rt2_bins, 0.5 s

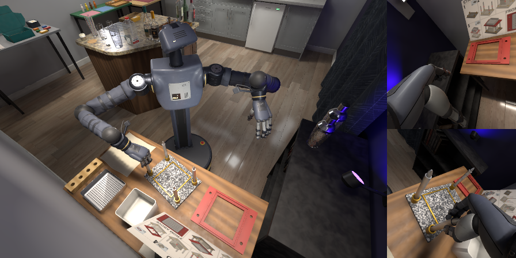R 454 -243 166, 0 0 -100, 39 92 0, 11, tips 15 31 124, 21 57 126, 4 58 125, -13 51 122, -28 53 110. L 478 305 315, 0 0 -100, -100 0 0, 96, tips 15 12 123, 21 -106 124, 4 -106 125, -13 -107 122, -28 -104 102. Base. Camera 972 -70 950, -65 11 -75, 19 98 -2

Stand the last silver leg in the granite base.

0 128 128 128 128 128 128 173 128 118 129 128 141 129 128 139 128 128 141 128 128 141 128 128 128 128 128 128 128 0 128 128 128 128 128 128 128 128 128 128 128 128 128 128 128 128 128 128
